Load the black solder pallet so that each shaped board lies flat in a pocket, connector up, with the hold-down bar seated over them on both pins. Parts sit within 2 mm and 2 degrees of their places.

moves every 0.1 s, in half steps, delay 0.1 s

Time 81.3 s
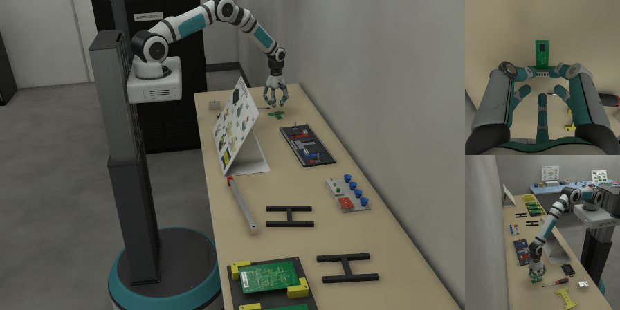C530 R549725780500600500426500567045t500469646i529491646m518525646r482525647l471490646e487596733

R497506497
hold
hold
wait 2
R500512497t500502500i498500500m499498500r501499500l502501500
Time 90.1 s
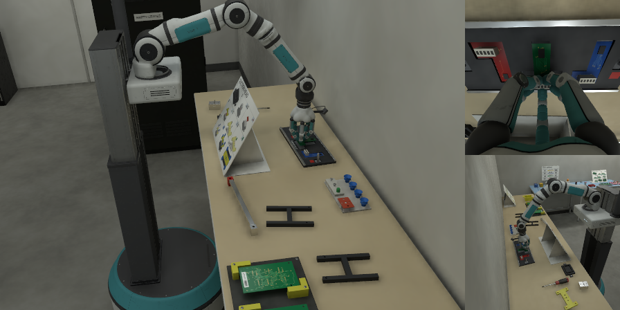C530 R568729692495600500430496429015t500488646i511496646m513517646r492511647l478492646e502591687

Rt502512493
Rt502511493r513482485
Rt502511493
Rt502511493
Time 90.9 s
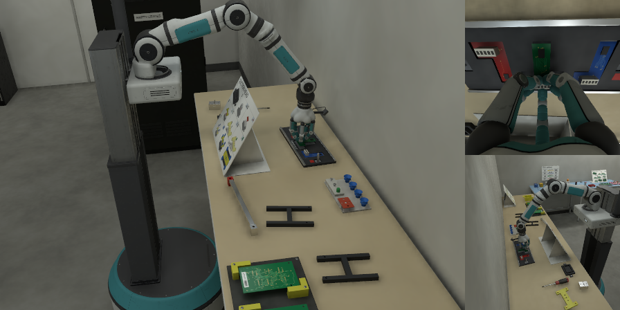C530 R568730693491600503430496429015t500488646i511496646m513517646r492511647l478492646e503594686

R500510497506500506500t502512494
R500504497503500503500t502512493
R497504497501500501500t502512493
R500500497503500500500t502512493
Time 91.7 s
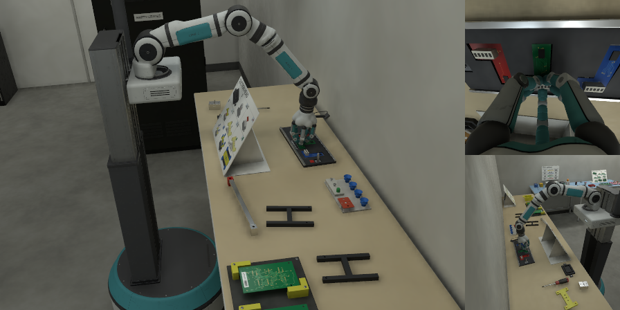C530 R568732692490599508430499428015t500489646i511496646m513517646r492511647l478493646e504596685

R499500499501502496500t502511494
R499502496500500497500t502511494
Rt502511494
R497500497496500496500t502511494
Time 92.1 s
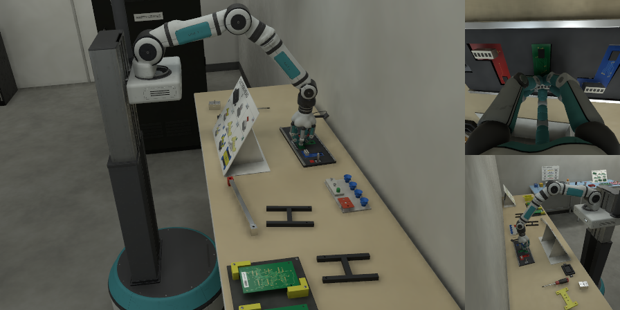C530 R568733692492599509430501428015t500489646i511496646m513517646r492511647l478492646e504596684

R497502500493500496500t502511493
R497502500490500496500t502512493
R497502500490500496500t502512493
R497500500t502511494
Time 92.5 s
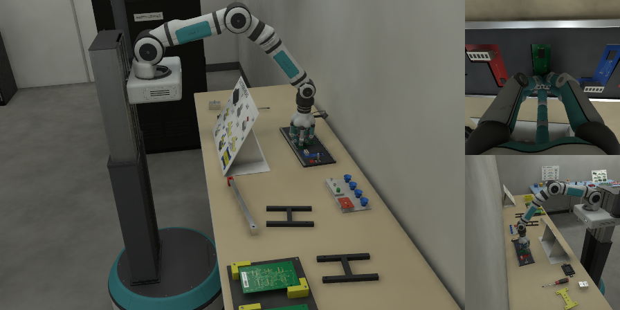C530 R568734692495600502430498428015t500489646i511496646m513517646r492511647l478492646e503595687

R497500500496500499500t502511494
R497500500t502511493
Rt502512493
Rt502512493
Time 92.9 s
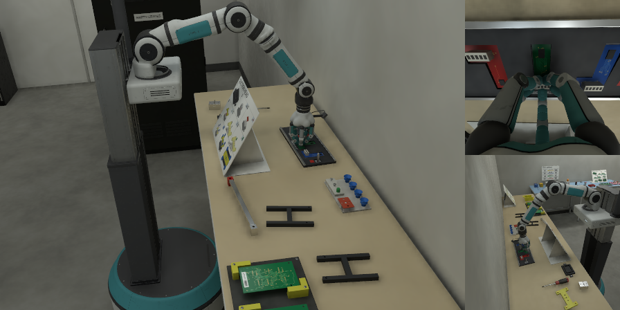C530 R568734692496600500430497428015t500489646i511496646m513517646r492511647l478492646e503595687

Rt502512494
Rt502511494
Rt502512493
Rt502509495i493504496m491492495r511485489l509504496
Rt501504498i497501498m497497498r504494496l504501498
Rt500499500i501500500m500501500r500501500l499500500
hold
Rt500499500i501500500m500501500r500500499
Rt500499500i501500500m500501500r500500499l499500500
Rt500497500i503499500m501502500r499501500l498499500
Rt500491500i509497500m504505500r496506500l493498500
Rt500488500i511497500m505507500r493509499l491497500
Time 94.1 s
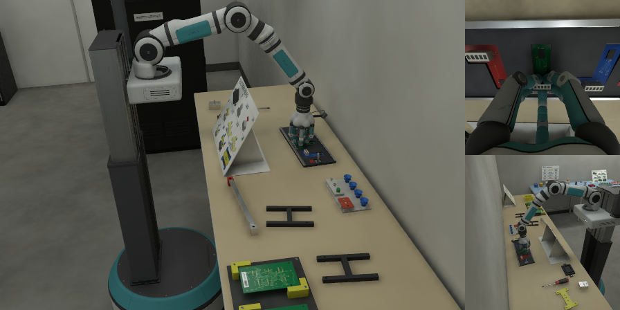C530 R568734692496600500430497429023t500484647i515495646m515520646r490514647l474491646e503595687

Rt500491500r494508499l494498500
Rt500494500m501503500r497504500
Rt500496500m499500500l501500500
Rt500498500m498498500l502501500
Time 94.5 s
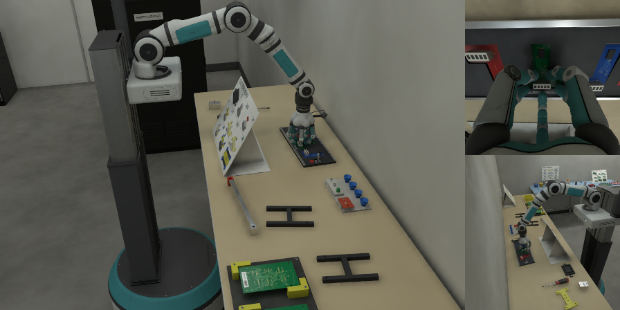C530 R568734692496600500430497429039t500474646i523493646m518525646r485521647l469489646e503595687

Rt500500501m497496500l504502500
Rm497496500l504502500
Rl504501500
Rl504501500
hold
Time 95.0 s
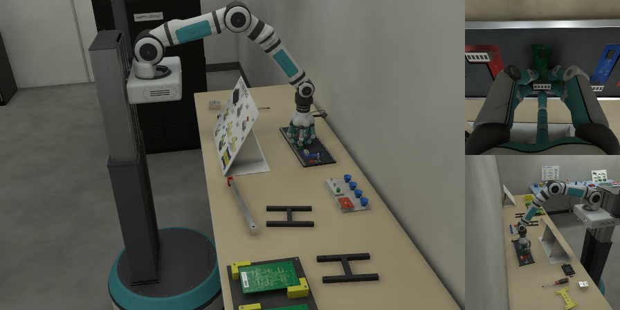C530 R568734692496600500430497429035t500475647i524492646m515521647r485521647l473491646e503594687

hold
R497470497t500496499i503499500m502502500r498502499l498500500
R496438496501500499500t500491499i507498500m504505500r496505499l495498500
R500414486500498489500t500489500i510497500m506508500r495508500l491497500
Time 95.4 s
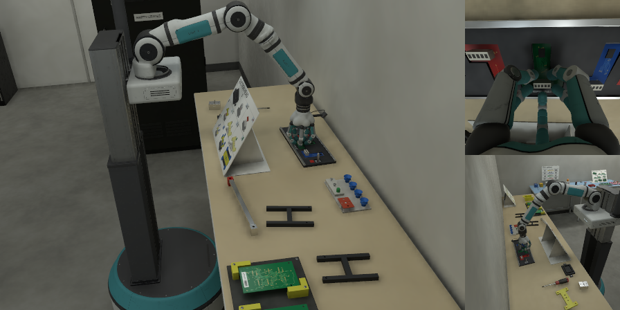C530 R568730692496600501430498429038t500473646i525492646m516522646r484522646l474492646e501589687

R498410473500496480500t500489500i511496500m507509500r494509500l490496500
R500418458500494469500t500492500i509497500m506508500r495508500l491497500
R502432443498494462500t500496500r496505500
R502444429495494459500
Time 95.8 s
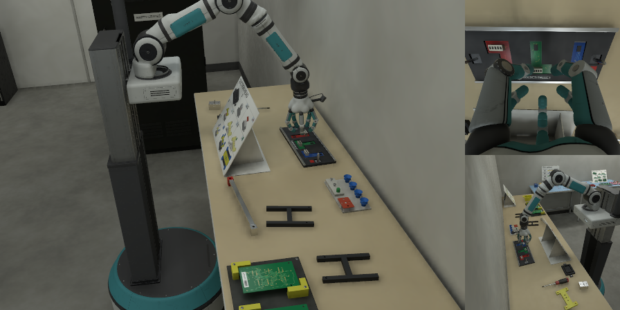C530 R569712686514599500433510426061t500461646i536488646m523531646r478531646l464488646e492570683

R502454418494496460500
R498464405491498463500
R493472395488498466500
R485480387487500476500
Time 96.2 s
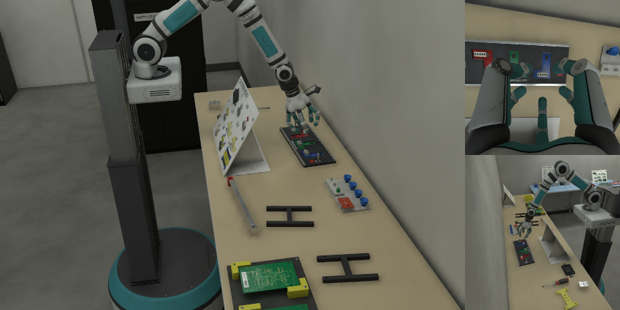C530 R570703667542591496440524423064t500460646i538488646m524533646r476532646l462487646e485561674

R476488379487502485500
R468494373487504493500
R458498377489506500500
R450498383489506503500
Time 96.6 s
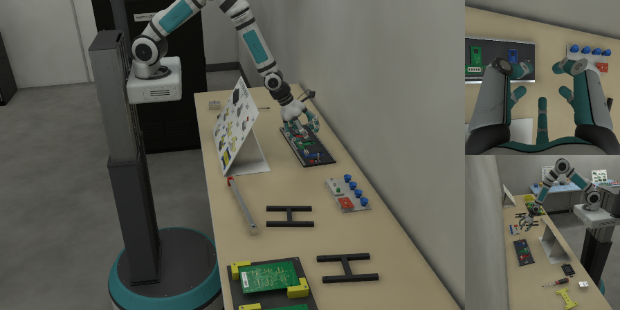C530 R565701642550585487441522422064t500460646i538488646m524533646r476532646l462487646e482560662

R438498389489506503500
R428498393489508503500
R423498399489508506500
R416500406490506507500
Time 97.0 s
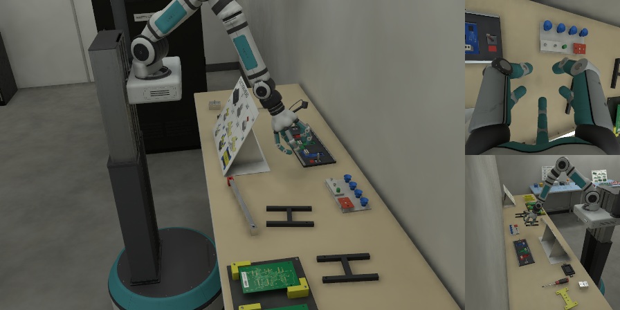C530 R551701618547585478437515424064t500460646i538488646m524533646r476532646l462487646e476558652

R409502413493506510500
R403506419496506516500
R399510426502506521500
R399514434507506527500
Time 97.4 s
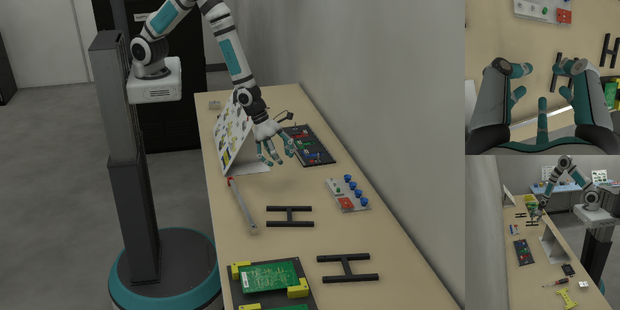C530 R531702600538588473433506426064t500460646i538488646m524533646r476532646l462487646e468556643

R401520441513504530500
R406526450517502531500
R413532457523500531500
R426538467524496530500
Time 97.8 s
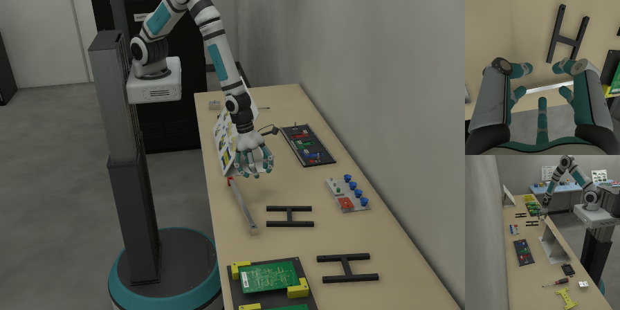C530 R511707588518597482431499427064t500460646i538488646m524533646r476532646l462487646e464559634

R440542475523496525500
R459544485519494518500
R474542492513494513500
R486538497507496507500
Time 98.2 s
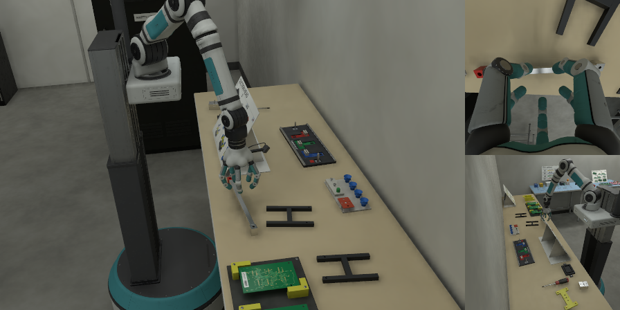C530 R499717584502600499434500425064t500460646i538488646m524533646r476532646l462487646e464568625

R493534501500496503500
R497526503
R497518503500500500500
R499508501
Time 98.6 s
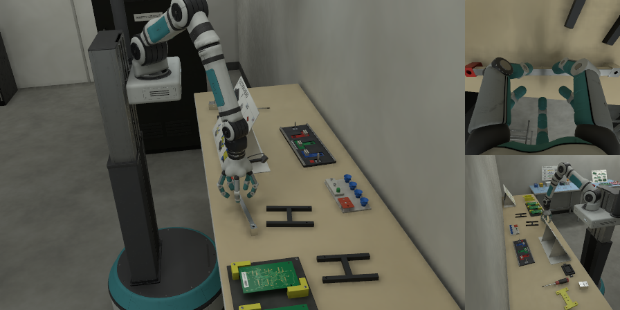C530 R498724583500600500436500423064t500460646i538488646m524533646r476532646l462487646e466573622

R499502501
hold
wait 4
R499498504
hold
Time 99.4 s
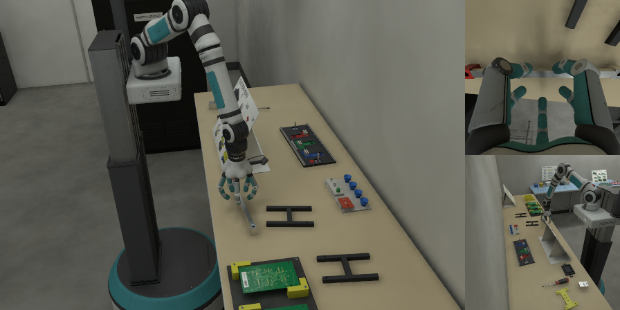C530 R498725583500600500436500423064t500460646i538488646m524533646r476532646l462487646e466574622

R499498504
hold
hold
R499512501t500501500i499500500m499499500r501499500l501501500
R499524501t500502500i498501500m498497500r502498500l503501500
